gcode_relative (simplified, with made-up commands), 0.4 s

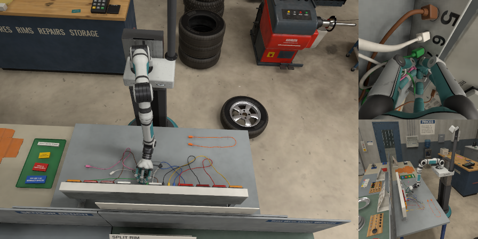R 710 50 902, 87 -13 -47, 29 -64 71, 5, tips 0 -15 146, 5 -6 141, 6 4 140, -2 9 142, -12 5 143. Base. Camera 1194 248 2393, -55 1 -84, -4 100 4

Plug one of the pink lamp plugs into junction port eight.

G91 G1 X2.6 Y-0.3 Z3.3 A0.0 B0.0 C0.0 S13.4
M100 (thumb) 0.0 -31.0 16.1
M100 (index) 35.6 -12.8 23.3
M100 (middle) 21.1 28.6 22.9
M100 (ring) -21.9 30.0 24.0
M100 (little) -36.1 -7.4 24.3
M100 (base) -0.3 -0.1 0.0
